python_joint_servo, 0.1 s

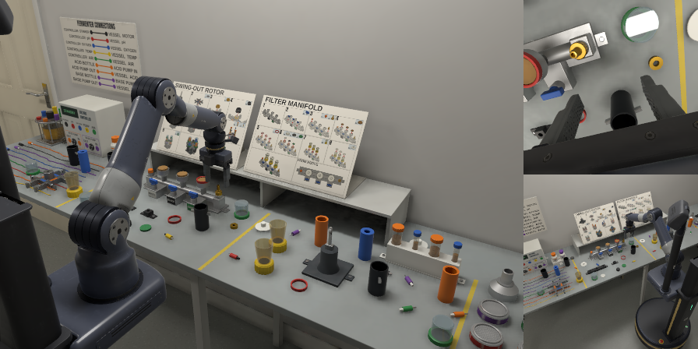R joints -8 50 64 0 66 8, 613 78 150, 0 1 -100, -1 -100 -1, 73. Torso joints 576. Base. Camera -505 -830 853, 76 49 -43, 54 -84 -1
arm.servo_j([-0.136, 0.876, 1.110, 0.007, 1.150, 0.139])
arm.gripper.move(0.073)
torso.move(0.576)
base.move(0.000, 0.000, 0.000)

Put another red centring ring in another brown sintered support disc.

arm.servo_j([-0.054, 0.812, 1.223, 0.004, 1.106, 0.059])
